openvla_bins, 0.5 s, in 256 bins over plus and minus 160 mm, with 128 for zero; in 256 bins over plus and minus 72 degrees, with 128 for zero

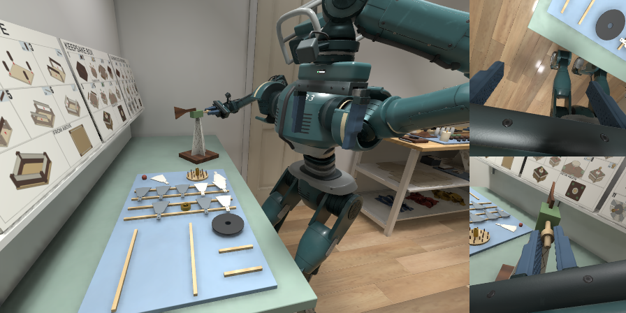R -146 -248 1186, -67 27 -69, -63 -69 34, 17. L 160 -44 405, -4 94 35, -48 -32 81, 110. Base. Camera 1209, 4 -94 -34

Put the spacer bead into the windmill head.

113 134 112 128 129 128 0 128 128 128 128 128 128 255 128 128 128
